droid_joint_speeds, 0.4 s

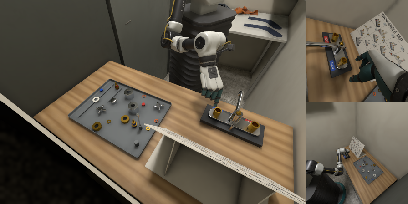R joints 12 27 105 15 -81 22, 494 -387 132, 0 0 -100, 96 -28 0, 36, tips 14 13 128, 22 90 128, 5 38 91, -10 42 62, -22 40 56. Torso joints 448. Base. Camera 747 -781 589, -58 28 -76, 47 88 -4

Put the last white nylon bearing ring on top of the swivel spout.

[0.00, 0.00, 0.00, 0.00, 0.00, 0.00, 0.28, 0.002, -0.026, -0.006, -0.009, 0.015, -0.007, 0.000, 0.004, -0.010, 0.000, 0.000, 0.006, -0.001, 0.000, 0.005, 0.000, 0.000, 0.000, 0.000]
